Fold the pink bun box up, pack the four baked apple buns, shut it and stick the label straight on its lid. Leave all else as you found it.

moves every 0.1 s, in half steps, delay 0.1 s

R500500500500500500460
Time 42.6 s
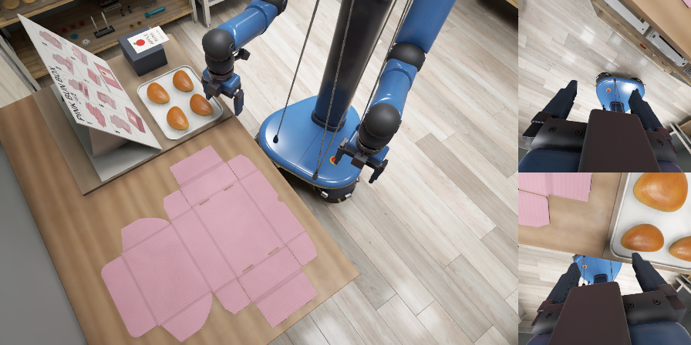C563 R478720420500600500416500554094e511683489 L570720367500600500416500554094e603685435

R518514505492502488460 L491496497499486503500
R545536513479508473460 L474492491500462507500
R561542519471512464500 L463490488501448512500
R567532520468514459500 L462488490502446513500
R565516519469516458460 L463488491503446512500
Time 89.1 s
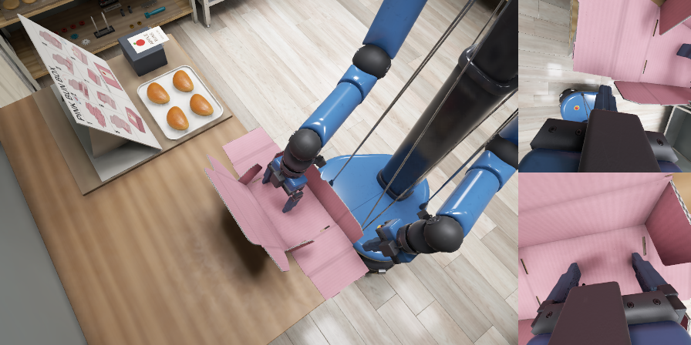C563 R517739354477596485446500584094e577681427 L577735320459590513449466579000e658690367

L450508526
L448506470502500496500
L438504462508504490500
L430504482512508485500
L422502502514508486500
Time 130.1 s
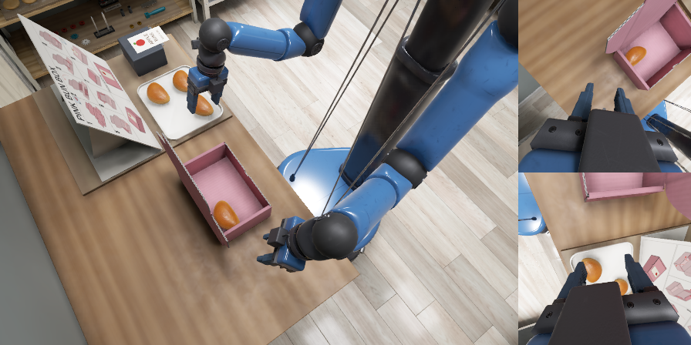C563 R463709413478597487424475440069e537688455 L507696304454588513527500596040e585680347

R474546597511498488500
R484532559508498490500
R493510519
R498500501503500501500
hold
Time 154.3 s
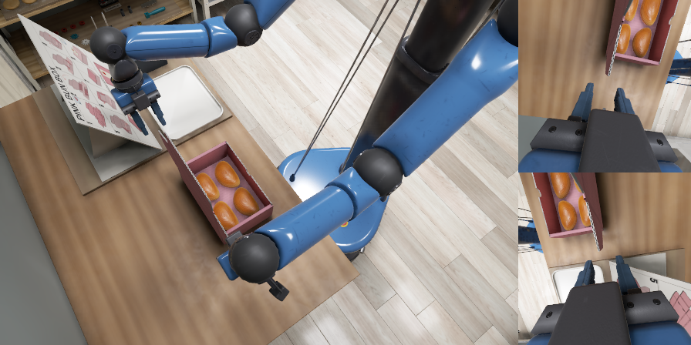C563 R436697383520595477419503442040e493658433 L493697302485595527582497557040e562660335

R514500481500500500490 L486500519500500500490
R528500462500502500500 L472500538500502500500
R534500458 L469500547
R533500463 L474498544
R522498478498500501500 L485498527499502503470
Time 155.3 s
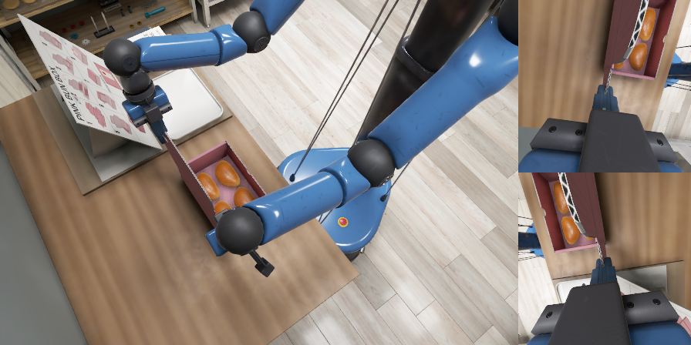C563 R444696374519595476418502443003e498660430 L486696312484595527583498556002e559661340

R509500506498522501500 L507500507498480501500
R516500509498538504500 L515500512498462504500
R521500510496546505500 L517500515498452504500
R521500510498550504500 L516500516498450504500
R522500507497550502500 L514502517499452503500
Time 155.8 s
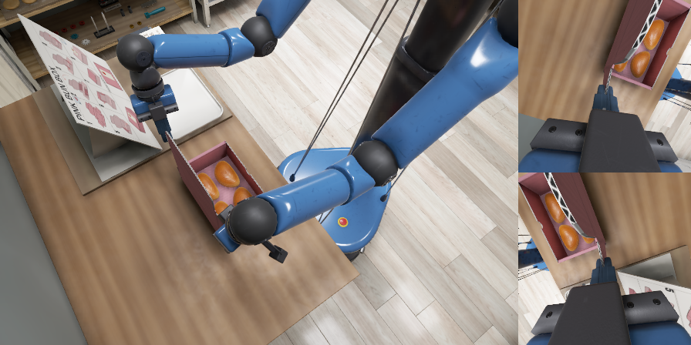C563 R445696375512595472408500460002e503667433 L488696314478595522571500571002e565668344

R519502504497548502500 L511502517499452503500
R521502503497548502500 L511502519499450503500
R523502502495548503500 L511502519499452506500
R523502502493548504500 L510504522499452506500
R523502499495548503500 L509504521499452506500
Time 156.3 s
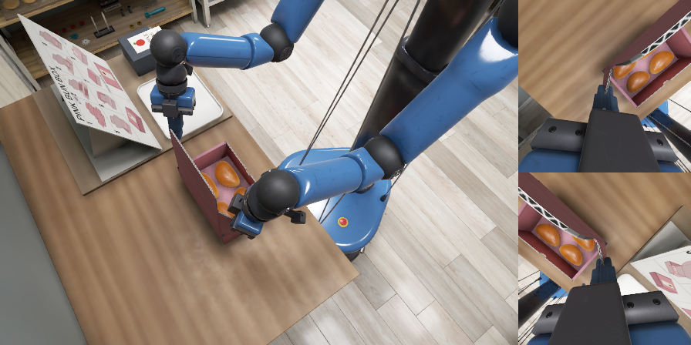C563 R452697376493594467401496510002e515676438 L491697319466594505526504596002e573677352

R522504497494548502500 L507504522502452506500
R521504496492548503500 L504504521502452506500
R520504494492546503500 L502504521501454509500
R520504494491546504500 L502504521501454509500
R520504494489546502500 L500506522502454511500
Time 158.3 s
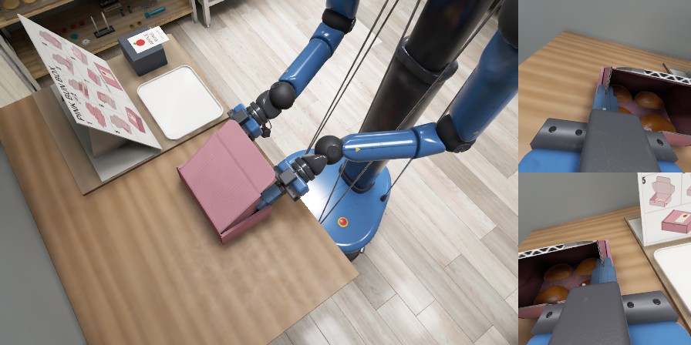C563 R472716380421531447445502584002e562689478 L502716337422531445442497581002e627690378

hold
hold
L500500500500500500516
hold
hold
hold
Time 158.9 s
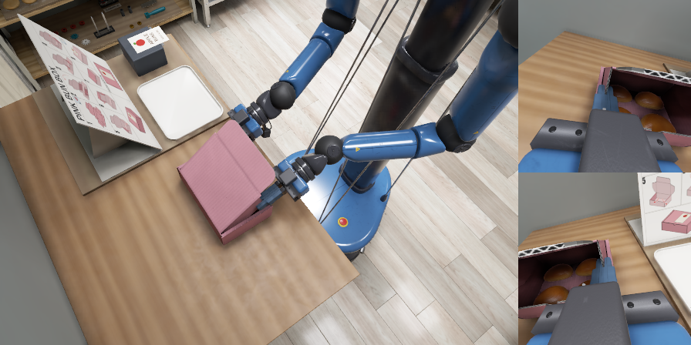C563 R472716380421530447445502583002e562689478 L502716337422530445442497581007e627690378

hold
hold
L513494508
L542484527497502499500
R500502500 L560476518502500492540
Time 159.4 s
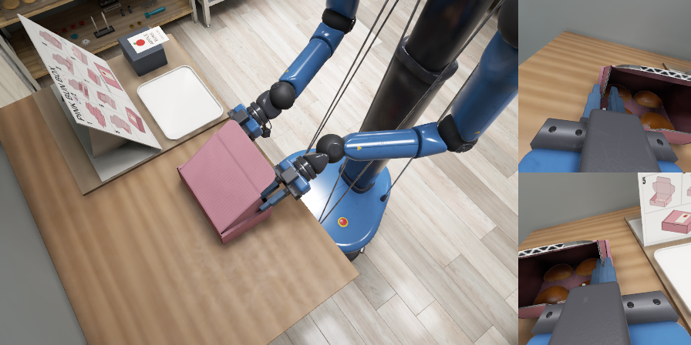C563 R472716380421530447445502583002e562689478 L505715338422530445442498581018e628690378

L556474472509490477540
L546476440517484464540
L537478437523488458540
L525478444529496457540
L507480459533504459540
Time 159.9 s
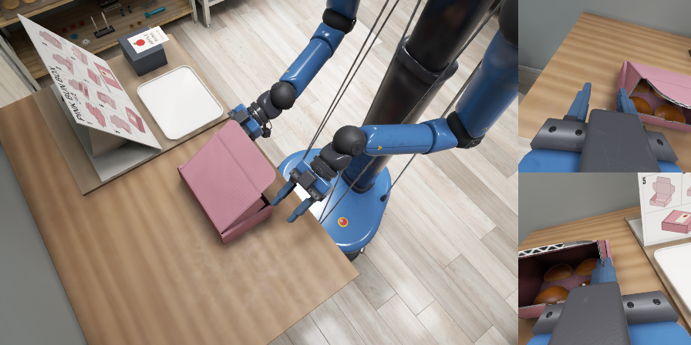C563 R473716380421530447445502583002e562689478 L518709329439557446436504577055e632689381

L483482471535512462536
L451484463538520467500
L428484450540524473500
L423486446538530482500
L429490451538534489500
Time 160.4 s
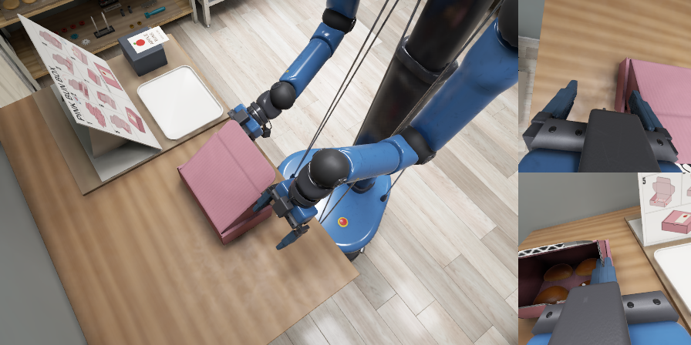C563 R473716380421530447445502583002e562689478 L510704319454585476448496585094e600689368

L446494466537536497500
L459498486535538505500
L461506510532538512500
L453510527531538518500
L450514541528538524500
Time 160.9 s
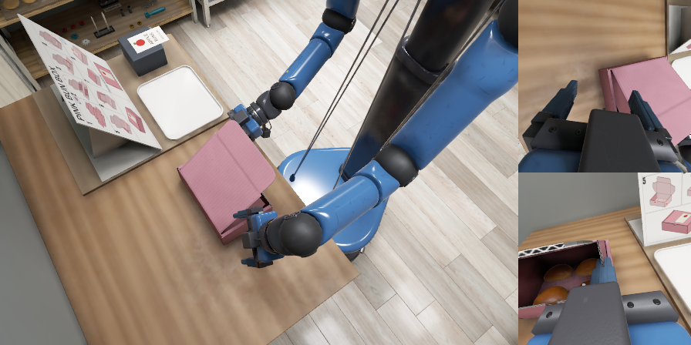C563 R472716380421530447445502583002e562689478 L493704314454585527484463591094e580678348

L449518549526536528500
L449524556521534532500
L449524563518530531500
L448520573511518519500
L455516573
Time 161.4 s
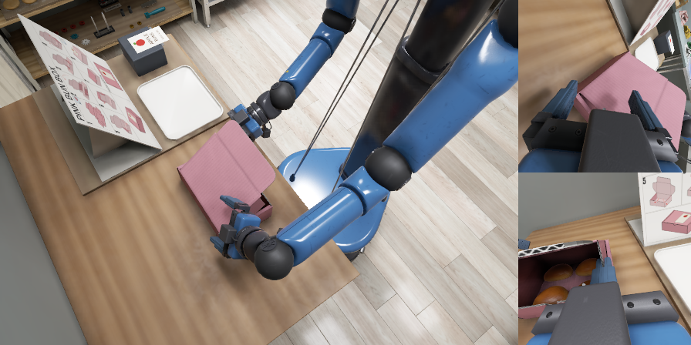C563 R472716380421530447445502583002e562689478 L479710328448562559525445580094e573673343

L478526551
L500532524
L506520508
hold
L503504501
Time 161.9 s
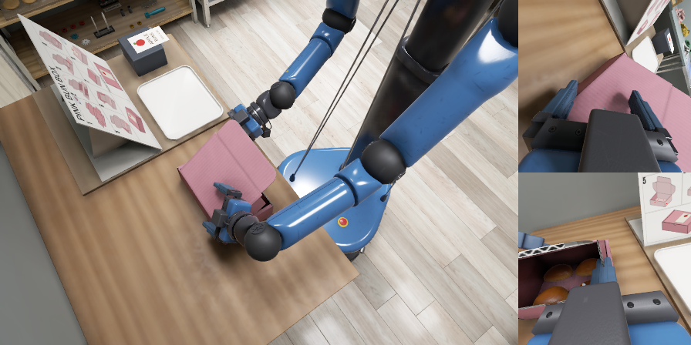C563 R473716380421530446445503583002e562689478 L475715338448562559526446580094e572674347

hold
R500500500500502500516
hold
hold
hold
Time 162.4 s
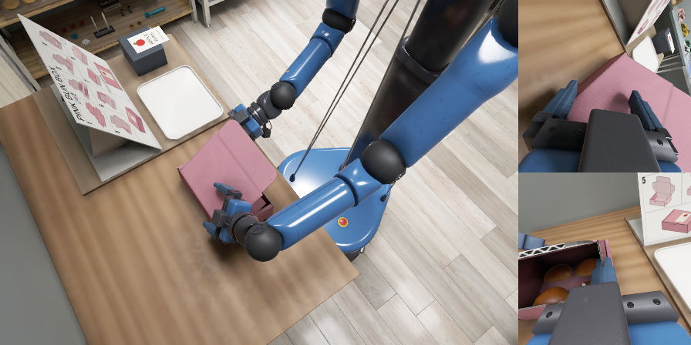C563 R473716380421530447445503583003e562689478 L475715338448562559526446580094e572674348

hold
hold
R505496504
R532486522501498502500
R552470538504500499537
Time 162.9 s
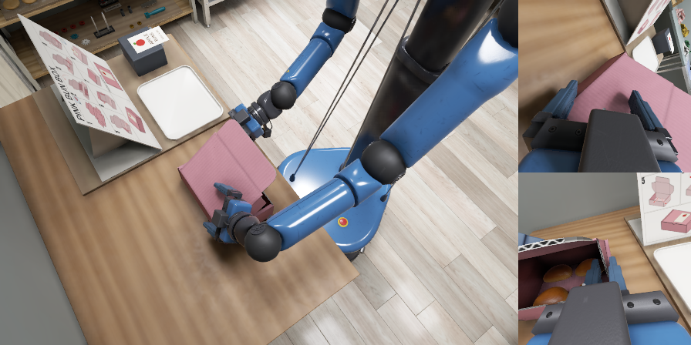C563 R474715381421530447445502584018e562689478 L475715338448562559526445580094e572674348

R537436545512510485500
R521410542520518469500
R546414529528504459500
R581426513530484456500
R578438479525482462500
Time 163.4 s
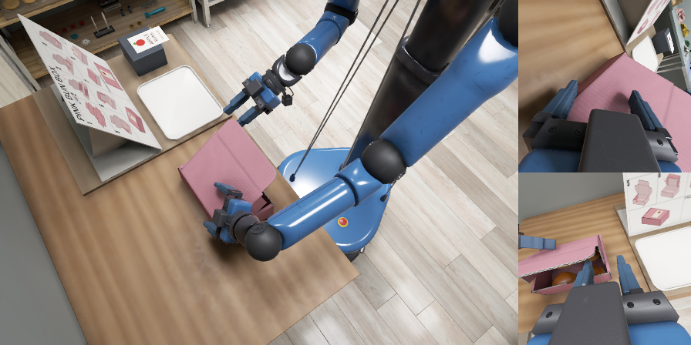C563 R487697391429556458449500586051e564688484 L475715338448562559526445580094e572674348

R560448445517490472500
R545454427516498477500
R539460418515500480500
R529480413510500486500
R515500415504500492500
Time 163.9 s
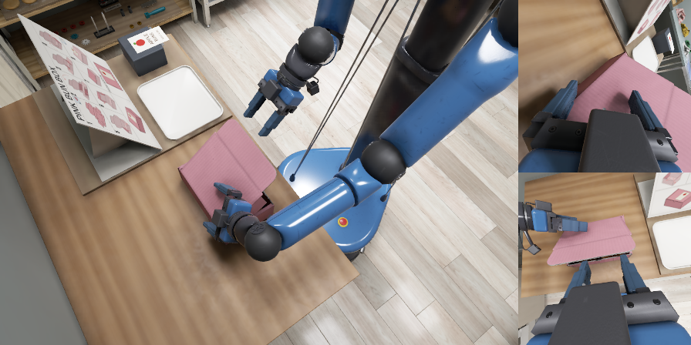C563 R501684375447577464443500582055e552690458 L475715338448562559526445580094e572674348

R508504447
R503500483
hold
hold
hold
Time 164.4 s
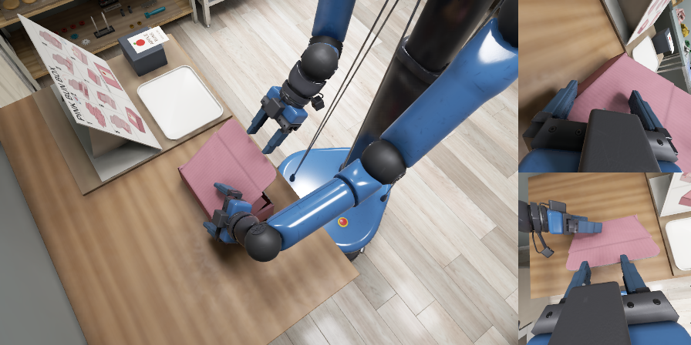C563 R503685366449579465443500582055e549688446 L475715338448562559526445580094e572674348

hold
hold
R501500497
hold
hold
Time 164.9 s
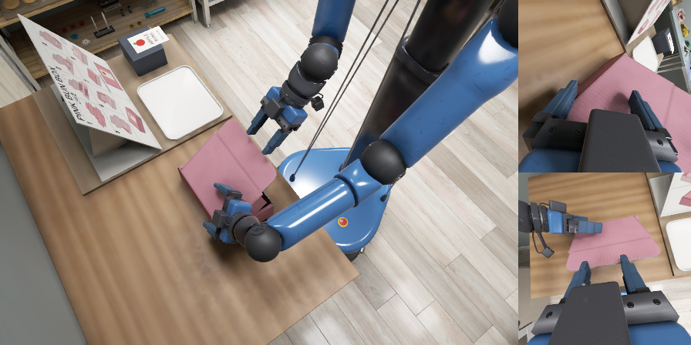C563 R503685365449579465443500582055e549688446 L475715337448562559526445580094e572674348

hold
R494508499500498500500
R489518495500496500500
R493526497
R501530502
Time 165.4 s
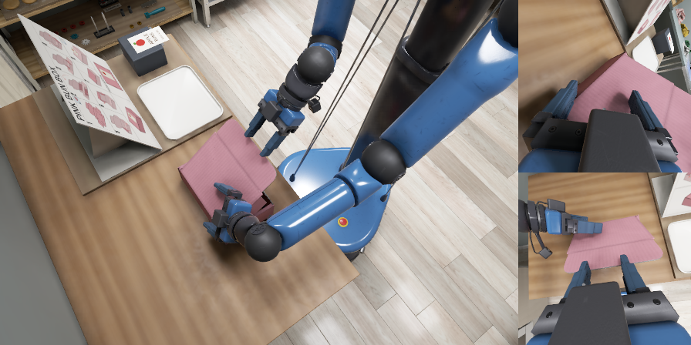C563 R501688365450579464442500581055e549688447 L475715338448562559526445580094e572674348

R510534508
R514540510
R510544508498500504500
R504546502494500506500
R498550497496500505500 L501500502502500499500
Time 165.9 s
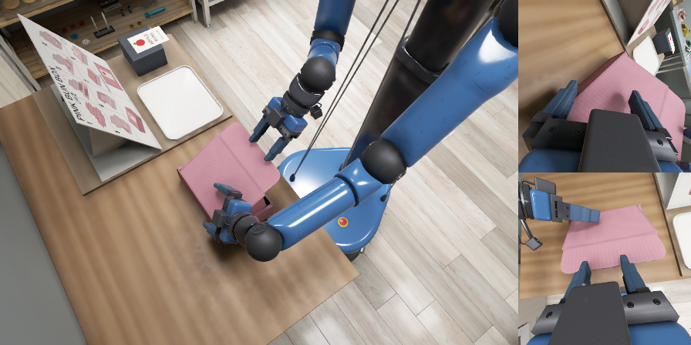C563 R504697367448577463442500581055e552690455 L475715337447562558526446580094e572674348

R490550492 L503500505
R482548488502502496500
R476546482504502492500
R475542481506502491500
R476534482508502490500
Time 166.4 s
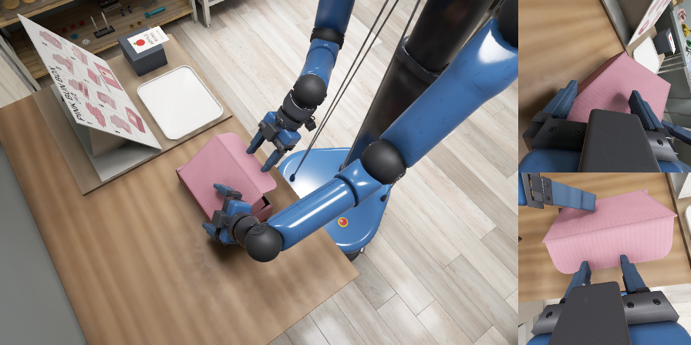C563 R502710365451580465441500581055e552690458 L475715337447562558526447580094e572674348

R486520490
hold
R499502498500500500500
hold
hold
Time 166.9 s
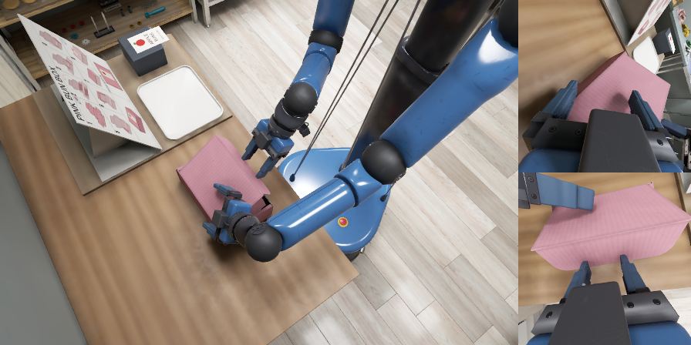C563 R500713363454583467442500581055e551690455 L475715337447562558526446580094e572674348

hold
R486510490502500496500 L503504501502496499500
R477520484504498495500 L503510498502494499500
R483528489504498495500 L502520496
R496532498504500495500 L501526497
R504532502502500496500 L499526498
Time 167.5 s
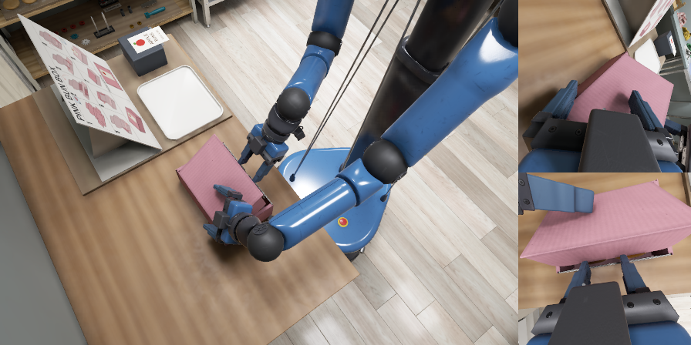C563 R497716362457585468441500580055e549689452 L475716337446561557524446581094e572674348

R505530504502500496500 L498522501
R502520503 L498516501
hold
L501506502
hold
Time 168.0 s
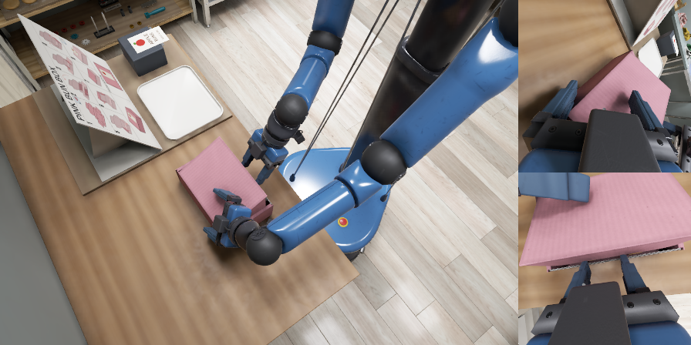C563 R498723363460587470440500580055e550689453 L474720336446561558524445580094e571673347

R500496500 L501506502499500498500
R523468523499500503500 L500512500496498493500
R539438551496500505471 L502518499489496488500
R516436578491500511500 L502518499484498487500
R480446595485498520500 L503510501484496487500
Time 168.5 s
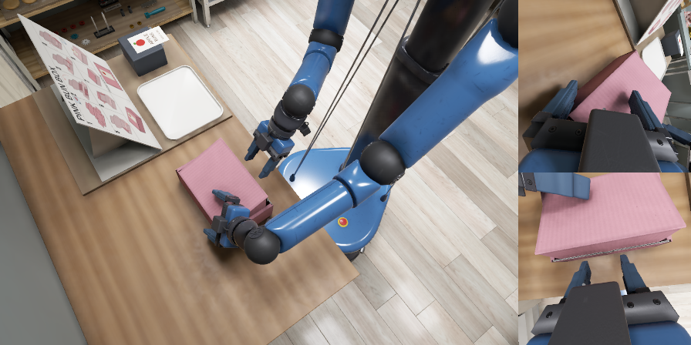C563 R503716368459586469440500580055e552690458 L474722335448565555520447582094e571673347

R458456598482498524500 L498470501484484491500
R449466592482500524500 L498432504483472497460
R436494574486508497500 L516430513478466493460
R427526556493518464500 L543450532475464481460
R421538548489524447500 L560472546472464476500
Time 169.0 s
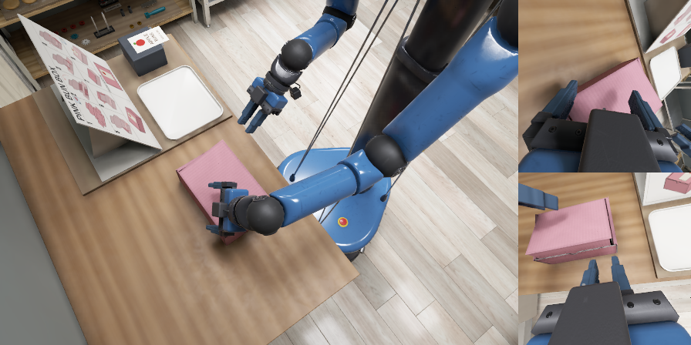C563 R492707392448575458441505581026e564689480 L476712337446577534500460592094e577679355

R421536551479524447500 L567488554471466474460
R419526559470526452500 L567512564473468475460
R420518568465528458500 L564534570476470478460
R421510577458530466500 L544538552483480485460
R421504584453532473500 L517532522494494494460
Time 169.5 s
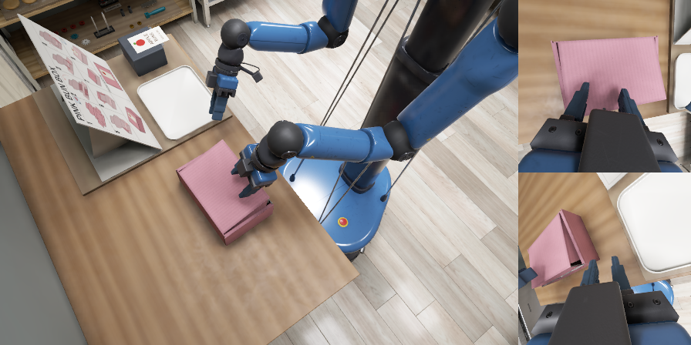C563 R470716407476582448472545585026e555690466 L493712352460592496464488592054e590687371

R421500591452534482500 L502530503501500497460
R421496598453536488500 L499532498
R426494605455536494500 L499530498
R436494613457534500500 L500528500
R445494619460534505500 L500518500
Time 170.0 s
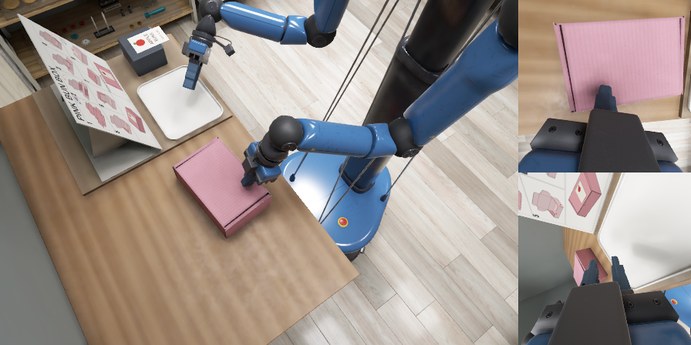C563 R449715433467556424506581558026e547690467 L495720355463593492460492591000e593688373

R454494622462534508500 L500504500
R463496624467534512500 L499472491503498501500
R471498625470534513500 L499434477506494501536
R479498627471534514500 L499432445512486504500
R488500629474534515500 L500460413519478504500
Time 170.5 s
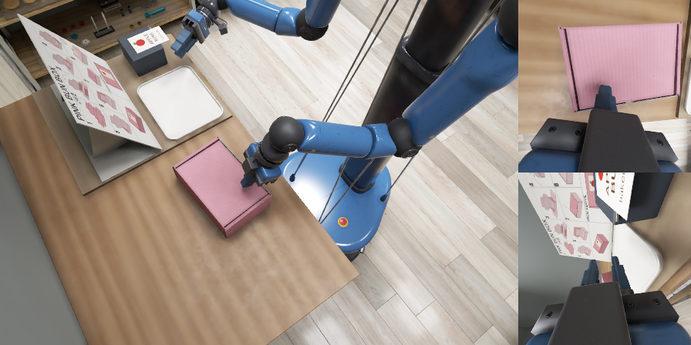C563 R437714468439525424511597523026e541689474 L495715352463592493459490590000e591687372

R499502628477534516500 L499482395522474504500
R505504622480532516500 L501492393522474504500
R486516569486522512500 L503496428517482503500
R462528501 L501498473
R464524476
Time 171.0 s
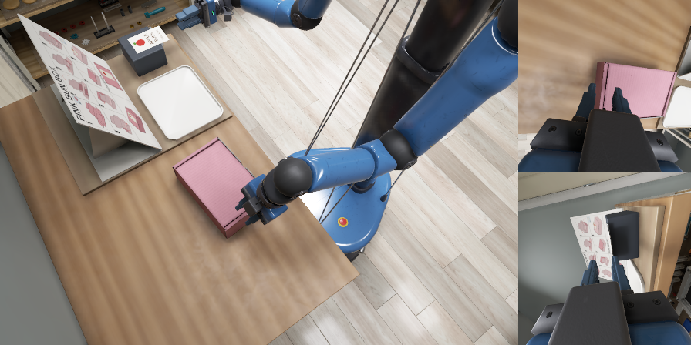C563 R436714499419501441501600501026e537687482 L495709329460592501442474577032e585684361

hold
R498502497
hold
hold
hold
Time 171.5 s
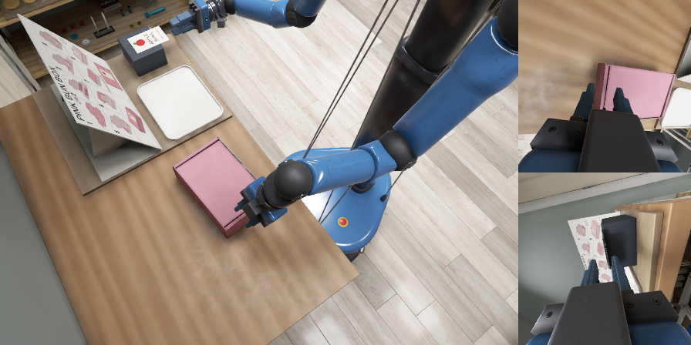C563 R430718496418500442500600500026e534687483 L495709328460591502441472576036e585684361

R482500488
R462502475
R457500471
R461500473
R477500484
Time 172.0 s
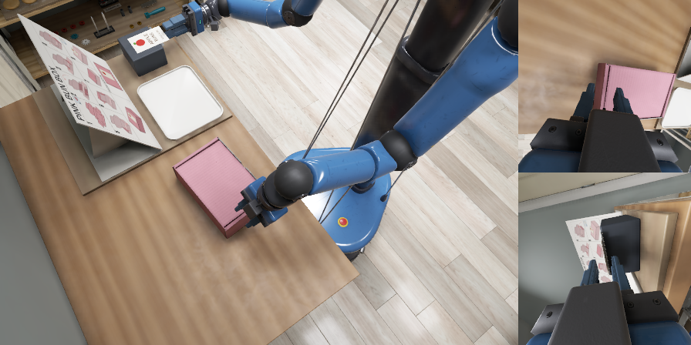C563 R424718492418500442500600500026e531686483 L495709328460591502441472576036e585684361

R492498496
hold
R501500502500502500474
hold
hold
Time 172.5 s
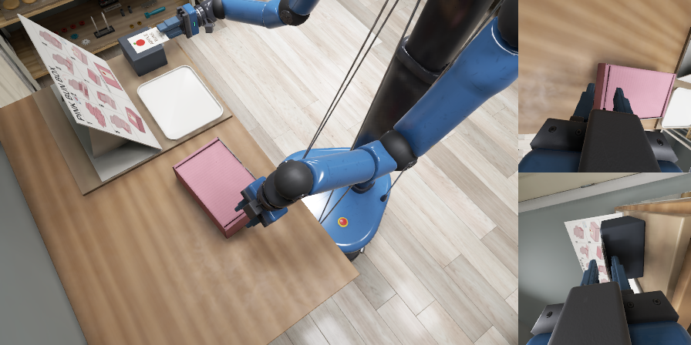C563 R420718490418500443500600500026e529685483 L495709328460591502441472576036e585684361

hold
hold
hold
hold
hold
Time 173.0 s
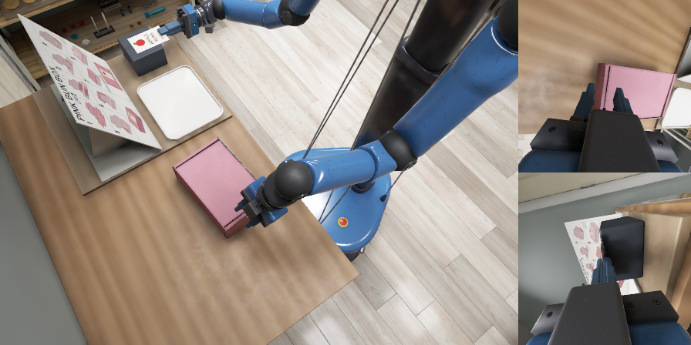C563 R420719490418500443500600500000e529685483 L495709328460591502441472576036e585684361

hold
hold
R503498501
R502498503
hold
hold
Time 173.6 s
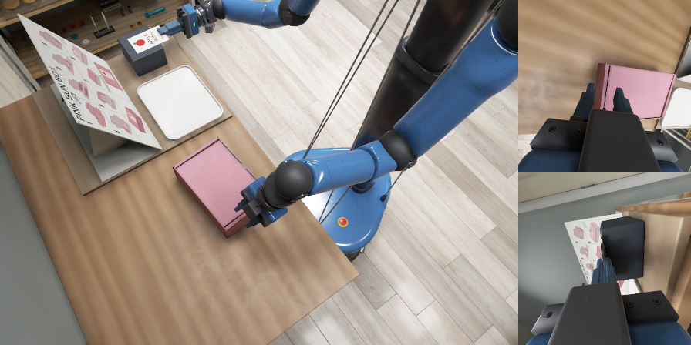C563 R420718490418500443500600500000e529685483 L495709328460591502441472576036e585684361

R503488501506500494500
R504474502510500486500
R512454507507500488500
R516440506504500495500
R510434479506500494500
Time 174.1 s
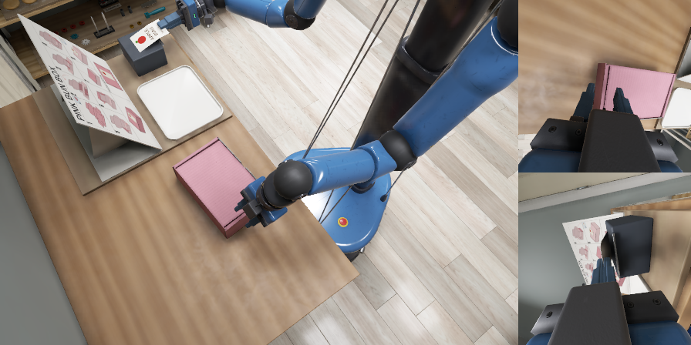C563 R422711491418509443507600505000e533687481 L495709328460591502441472576036e585684361

R503436447506498491500
R499448419508498487500
R498462403512498485500
R500470396513498484500
R503474397511498483500
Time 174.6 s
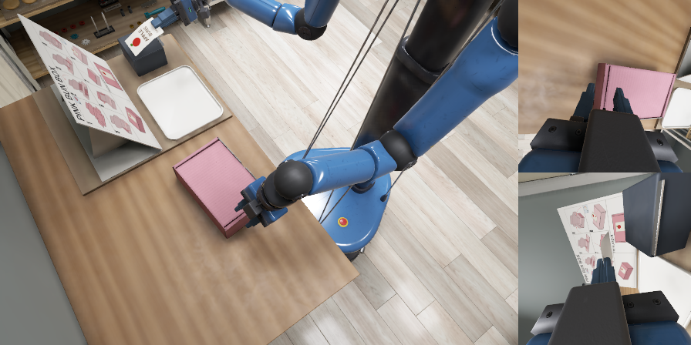C563 R422697472421523444519597514000e541689473 L495709328460591502441472576036e585684361

R509476398511498483500
R514478399512498485500
R523480398510498486500
R531482400508498487500
R545486405508496490500
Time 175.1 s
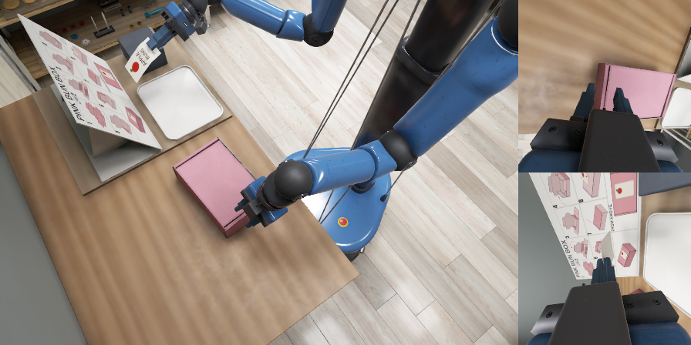C563 R426691444426541446533591524000e545690467 L495709328460591502441473576036e585684361

R555490410506496494500
R562492413504496495500
R566490415504496495500
R566492415501496494500
R566496415501496494500
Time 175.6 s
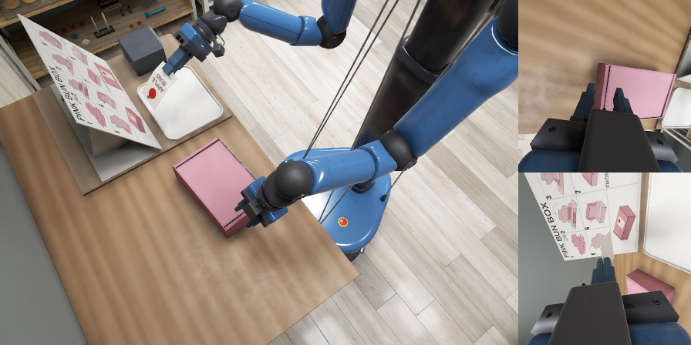C563 R441689421430548447537588530000e555690466 L495709328460591502441472576036e585684361

R565496413
R565498413
R563504414498498501500
R563514414497498502500
R560526417494498506500
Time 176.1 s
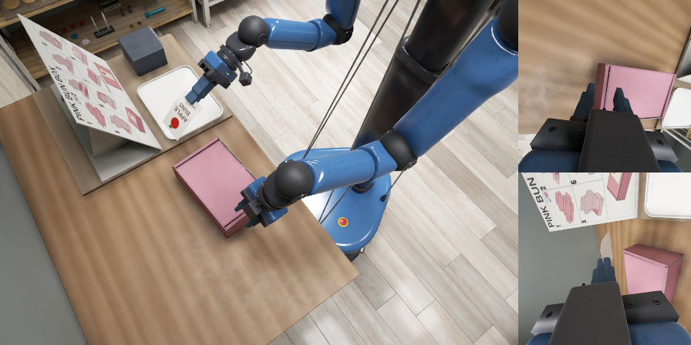C563 R460689395432549446538587531000e560690470 L495709328460591502441472576036e585684361

R559536419494496509500
R556546422491496511500
R553552424489498512500
R550556428487498513500
R546554433487496513500
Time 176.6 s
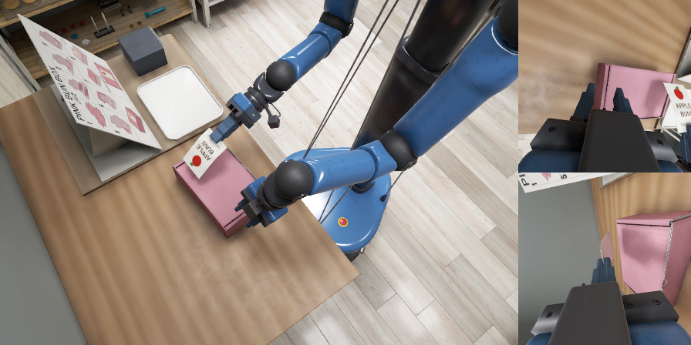C563 R474699375429539442530592525000e560690474 L495709328460591502441472576036e585684361

R530532458491496508500
R510510486
hold
hold
R499498503
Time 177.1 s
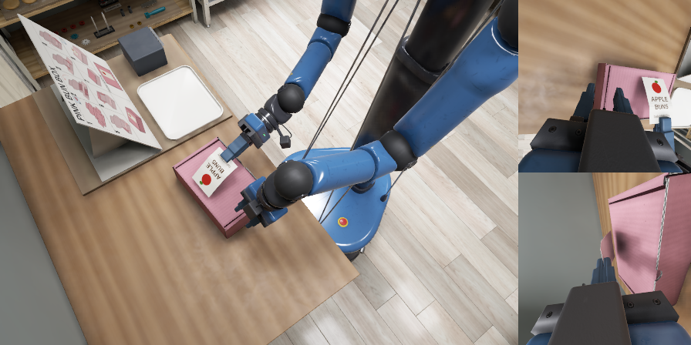C563 R481706365428531438523595520000e558690474 L495709328460591502441472576036e585684361

hold
R502508503 L488502511499500498500
R506522506 L465504531498498494500
R507532507 L451506545496496491500
R507536510 L446506548496496491500
